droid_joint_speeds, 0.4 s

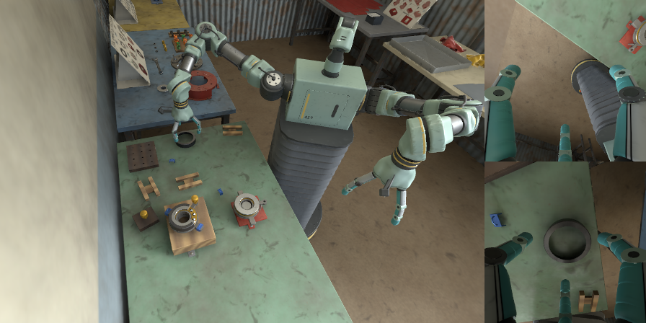R joints 62 125 -83 120 -107 80 -9, 136 -587 69, 0 1 -100, -95 32 0, 111, tips 0 -64 147, 55 32 147, -55 32 147. L joints 122 18 -101 68 -106 126 -85, 542 108 331, 0 0 -100, 0 -100 0, 142, tips 0 82 147, 71 -41 147, -71 -41 147. Torso joints 343. Base. Camera 1014 -247 928, -66 -4 -75, -15 99 7

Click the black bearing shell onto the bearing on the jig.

[0.00, -0.01, 0.01, -0.01, 0.00, 0.00, 0.00, 0.21, 0.000, 0.000, 0.000, 0.000, 0.000, 0.000, 0.000, 0.000, 0.000, 0.00, 0.00, 0.00, 0.00, 0.00, 0.00, 0.00, 0.00, 0.000, 0.000, 0.000, 0.000, 0.000, 0.000, 0.000, 0.000, 0.000, 0.000, 0.000, 0.000, 0.000]
